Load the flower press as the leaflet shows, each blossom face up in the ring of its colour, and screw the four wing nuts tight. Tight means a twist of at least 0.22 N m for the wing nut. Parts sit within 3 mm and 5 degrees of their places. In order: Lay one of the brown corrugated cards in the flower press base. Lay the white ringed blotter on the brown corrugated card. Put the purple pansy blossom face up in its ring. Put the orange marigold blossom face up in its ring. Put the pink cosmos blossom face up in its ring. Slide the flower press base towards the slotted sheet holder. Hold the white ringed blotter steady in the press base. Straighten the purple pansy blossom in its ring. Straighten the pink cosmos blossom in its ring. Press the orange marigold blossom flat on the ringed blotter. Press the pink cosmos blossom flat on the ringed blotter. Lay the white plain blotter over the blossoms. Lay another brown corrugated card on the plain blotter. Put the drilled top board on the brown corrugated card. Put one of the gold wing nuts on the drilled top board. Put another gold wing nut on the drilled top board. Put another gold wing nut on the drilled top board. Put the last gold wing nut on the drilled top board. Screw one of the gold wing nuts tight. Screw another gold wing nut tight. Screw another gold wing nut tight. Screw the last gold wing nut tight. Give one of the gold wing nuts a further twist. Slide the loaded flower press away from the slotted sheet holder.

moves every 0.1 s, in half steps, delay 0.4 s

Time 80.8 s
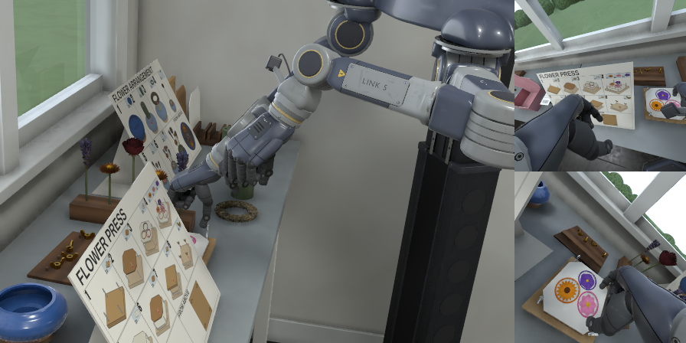C521 R477662583497600499401498511038t515510624i515583625m506544574r490540566l478539559e517626656 L507614525506595529590482540022t515480625i515429626m506457574r490460566l479461560e590565473

R530508536468506498500e546482580 L492516541514534513500i499492502m500500501
R524514537474508495500e537480566 L492520541512532512500
R515514527485506493500 L492522543512532514500
R507510516493504495500 L492526543511532516500
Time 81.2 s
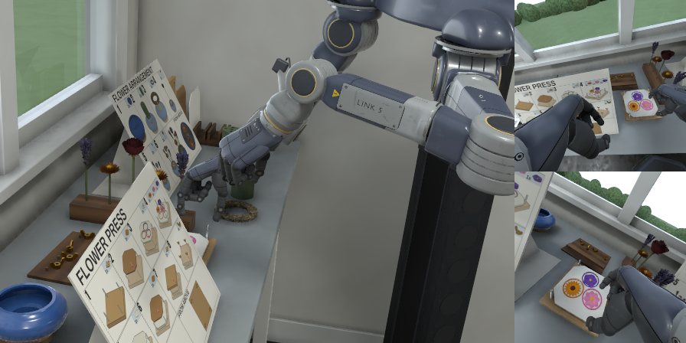C521 R485658585492596473400494508038t515510624i515583625m506544574r490540566l478539559e531631669 L504616533510591539598483514007t516470623i516440623m506457573r490460565l479461559e591574473

L492530543507532520500
L492536543504530521500
R502500500 L492540543500530522500
L490542541496528524500e484536519
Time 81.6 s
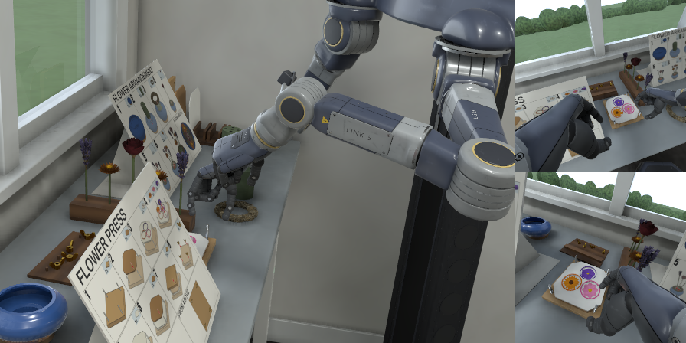C521 R489661591494591458401499513038t515510624i515583625m506544574r490540566l478539559e539627683 L502621543511589545599493488018t515476625i515430626m506456574r490460566l478461560e589585475

L489546537492526523500e482530519
L484550530487524524500e480528519
L481552525483524523500e477522516
L481550517478522522500
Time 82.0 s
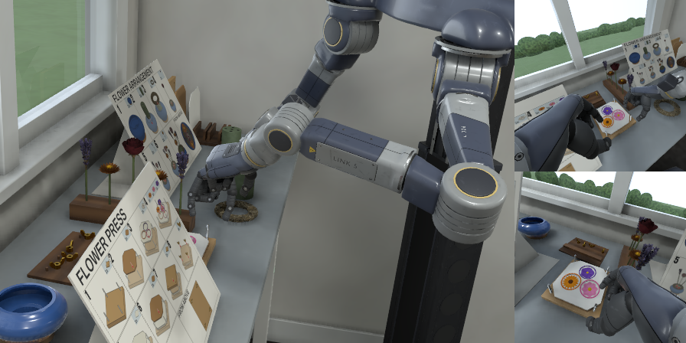C521 R489661591494591458401500514038t515510624i515583625m506544574r490540566l478539559e539626684 L500629552508589544594509466018t515477625i515430626m506456574r490460566l478461560e587596480

L479548512474518522500
L478546510472516519500
L478542508470514517500
L480540509469512515500
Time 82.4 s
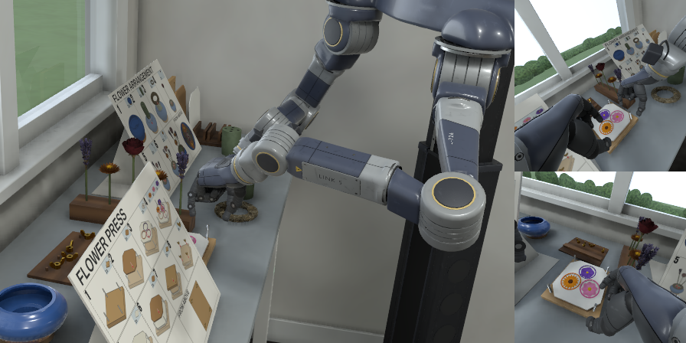C521 R489661591494591458401500514038t515510624i515583625m506544574r490540566l478539559e539627684 L496640558500594534583519447018t515477625i515430626m506456574r490460566l478461560e583602483

L480540509467510514500
L482538509465508512500
L486534510466508508500
L488526508472506507500
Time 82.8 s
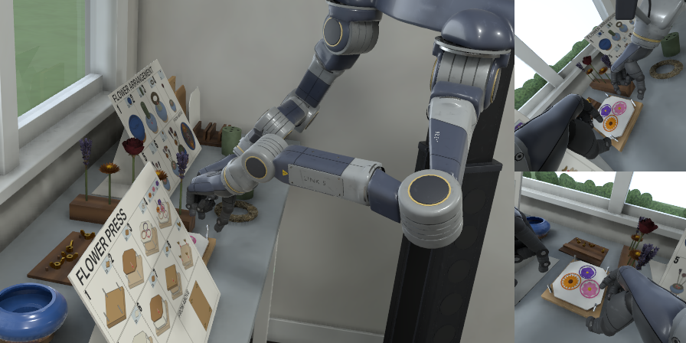C521 R489661591494591458401500514038t515510624i515583625m506544574r490540566l478539559e539627684 L490650559490599513573517434018t515477625i515430626m506456574r490460566l478461560e576602486

L493518507480502507500e473494513
L497510504489500504500e484496509
L500502500496500501500e493500505
hold
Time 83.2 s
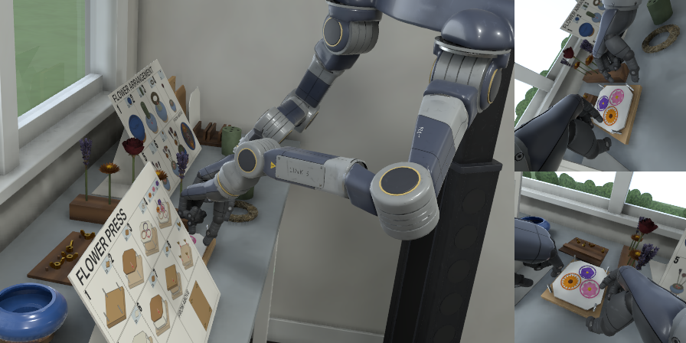C521 R489661591494591458401500514038t515510624i515583625m506544574r490540566l478539559e539627684 L486659560483598490567504426018t515477625i515430626m506456574r490460566l478461560e567601490

L502498500
hold
hold
hold
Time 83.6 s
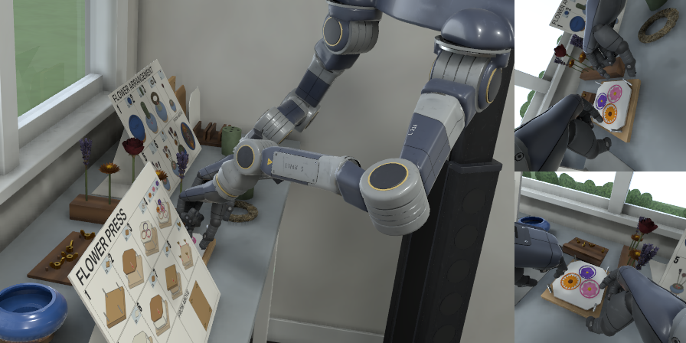C521 R489661591494591458401500514038t515510624i515583625m506544574r490540566l478539559e539626684 L485661560481597483567500426018t515477625i515430626m506456574r490460566l478461560e563601492

L504498501
L506498501
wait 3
R502500498 L502500498
R501500494500498500500 L501500494 B499499498
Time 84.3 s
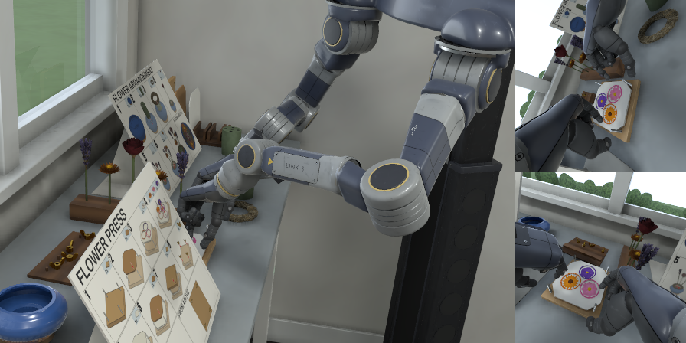C521 R489661591494591458401500514038t515510624i515583625m506544574r490540566l478539559e539626684 L485660560481597483567500426018t515477625i515430626m506456574r490460566l478461560e563601491

R500498488 L502498488500498500500 B499499495
R501498484500498500500 L505498483 B498498492
R500500478500496500500 L506498477500496500500 B497497489
R501500472500494500500 L507498471500494500500 B496496487
R501498470500494500500 L507498469498494500500 B496496485
R501498466500494500500 L507500465498494500500 B496496483
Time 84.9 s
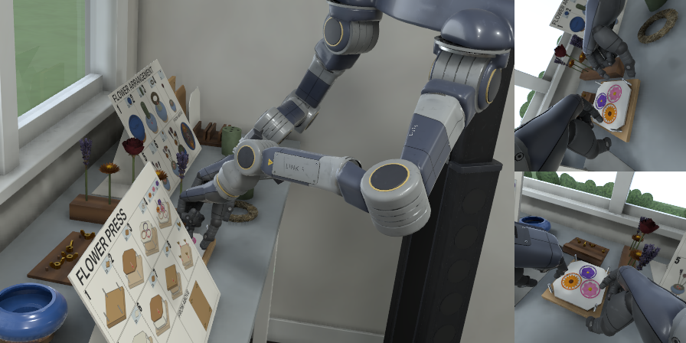C521 R489661590494591458401500514038t515510624i515583625m506544574r490540566l478539559e540627684 L485661560481597483567500426018t515477625i515430626m506456574r490460566l478461560e564601491

R500500460500492502500 L508500459500492500500 B496495481
R499500456500492502500 L508500453500492500500 B495495480
R499498454498492500500 L509498453500492500500 B494495479
R500498452498492500500 L510498453500490500500e530490481 B494494478
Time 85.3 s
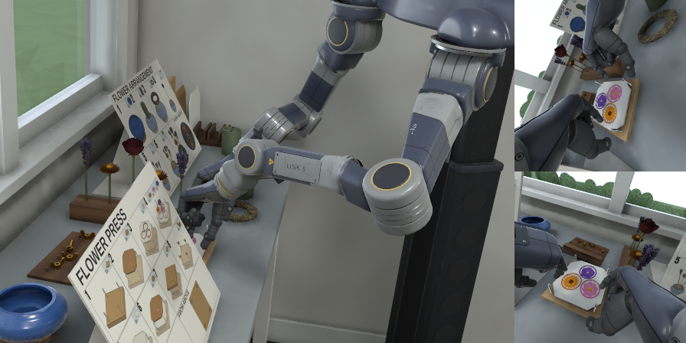C521 R489661591495591458401500514038t515510624i515583625m506544574r490540566l478539559e543630682 L485660560481597483567500426018t515477625i515430626m506456574r490460566l478461560e564601492

R502498450500490502500 L512498451500490500500e530488480 B494494477
R499500452500490502500 L509500448500492500500 B494494477
R500500452500492500500e463498472 L508500448500492500500 B494494477
R499498452500492500500 L509498450500490500500 B494494477
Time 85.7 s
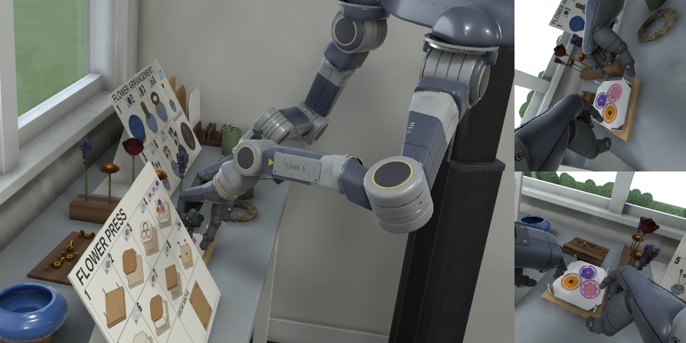C521 R488661590495591458401500514038t515510624i515583625m506544574r490540566l478539559e547633680 L485661559481597483567500426018t515477625i515430626m506456574r490460566l478461560e565600493

R498498454498492500500 L510498452498490500500 B494495478
R500498456498492500500 L510498454498492500500 B495495479
R501498458500492502500 L509500458500492500500 B495495480
R500500462500492502500 L506500462500492500500 B495495482
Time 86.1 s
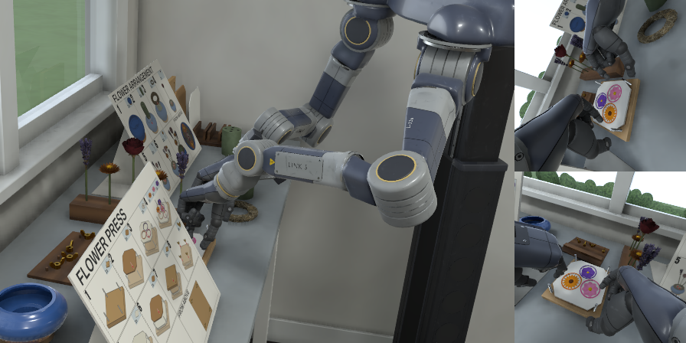C521 R489661590495591458401500514038t515510624i515583625m506544574r490540566l478539559e548634679 L485661560481597483567500426018t515477625i515430626m506456574r490460566l478461560e566598494

R500498468498494500500 L506498466500494500500 B496496484
R500498472498494500500 L506498470500496500500 B497496486
R500498476e473488488 L506500475500496500500e511488491 B497497488
R500500482500496500500e477490492 L504500482500496500500 B497498491
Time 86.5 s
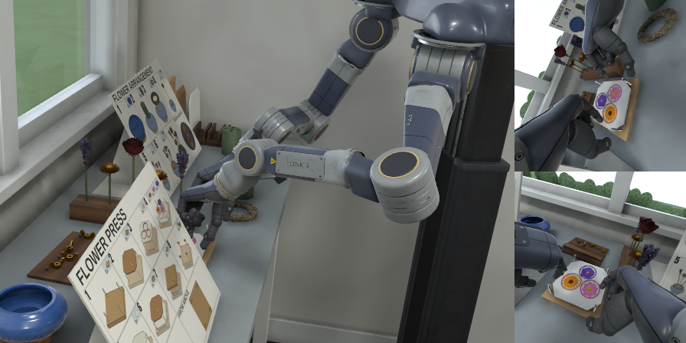C521 R489661590494591458401500514038t515510624i515583625m506544574r490540566l478539559e546632680 L485660560481597483567500426018t515477625i515430626m506456574r490460566l478461560e567597496

R501498488 L505498487500496500500 B498498493
R501498492 L503498492 B499499496
hold
hold
